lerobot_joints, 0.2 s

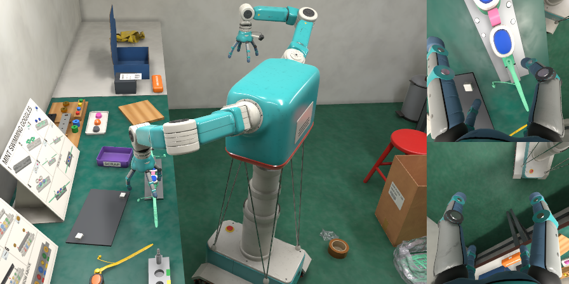R joints 116 104 -98 118 -67 94 169, 346 -420 255, -1 0 -100, 69 72 -1, 126, tips 0 -73 123, 72 0 123, 0 72 123, -72 0 123. L joints 66 109 -84 127 -87 63 -88, 304 470 61, 0 1 -100, -50 -87 0, 99, tips 0 57 123, 96 0 109, 0 -55 123, -97 0 108. Torso joints 390. Base. Camera -464 1404 1043, 39 -74 -55, -87 -49 4
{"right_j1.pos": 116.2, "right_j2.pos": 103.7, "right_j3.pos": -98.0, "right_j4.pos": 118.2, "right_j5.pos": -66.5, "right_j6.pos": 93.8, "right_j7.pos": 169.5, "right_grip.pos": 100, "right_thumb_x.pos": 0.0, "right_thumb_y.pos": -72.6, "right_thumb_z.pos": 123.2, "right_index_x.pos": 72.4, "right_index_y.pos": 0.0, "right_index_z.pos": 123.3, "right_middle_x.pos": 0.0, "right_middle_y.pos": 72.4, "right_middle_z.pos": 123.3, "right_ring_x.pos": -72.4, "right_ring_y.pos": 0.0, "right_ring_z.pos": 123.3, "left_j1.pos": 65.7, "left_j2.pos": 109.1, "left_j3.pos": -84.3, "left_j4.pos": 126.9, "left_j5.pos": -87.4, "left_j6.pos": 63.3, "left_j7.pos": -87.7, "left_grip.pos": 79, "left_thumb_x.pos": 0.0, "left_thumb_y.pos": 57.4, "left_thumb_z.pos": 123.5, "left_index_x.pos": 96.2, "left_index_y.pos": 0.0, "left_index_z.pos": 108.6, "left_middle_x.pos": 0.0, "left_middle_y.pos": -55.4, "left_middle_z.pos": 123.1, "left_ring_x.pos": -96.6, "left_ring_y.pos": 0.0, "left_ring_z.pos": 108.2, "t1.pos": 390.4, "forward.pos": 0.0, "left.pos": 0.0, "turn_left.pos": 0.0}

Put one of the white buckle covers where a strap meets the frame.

{"right_j1.pos": 116.2, "right_j2.pos": 103.7, "right_j3.pos": -98.0, "right_j4.pos": 118.2, "right_j5.pos": -66.5, "right_j6.pos": 93.8, "right_j7.pos": 169.5, "right_grip.pos": 100, "right_thumb_x.pos": 0.0, "right_thumb_y.pos": -72.5, "right_thumb_z.pos": 123.2, "right_index_x.pos": 72.3, "right_index_y.pos": 0.0, "right_index_z.pos": 123.3, "right_middle_x.pos": 0.0, "right_middle_y.pos": 72.3, "right_middle_z.pos": 123.3, "right_ring_x.pos": -72.3, "right_ring_y.pos": 0.0, "right_ring_z.pos": 123.3, "left_j1.pos": 65.2, "left_j2.pos": 107.5, "left_j3.pos": -83.5, "left_j4.pos": 122.0, "left_j5.pos": -85.5, "left_j6.pos": 64.0, "left_j7.pos": -74.9, "left_grip.pos": 67, "left_thumb_x.pos": 0.0, "left_thumb_y.pos": 51.4, "left_thumb_z.pos": 123.5, "left_index_x.pos": 95.9, "left_index_y.pos": 0.0, "left_index_z.pos": 108.8, "left_middle_x.pos": 0.0, "left_middle_y.pos": -43.4, "left_middle_z.pos": 123.1, "left_ring_x.pos": -97.0, "left_ring_y.pos": 0.0, "left_ring_z.pos": 107.9, "t1.pos": 390.4, "forward.pos": 0.2, "left.pos": 0.0, "turn_left.pos": 0.0}
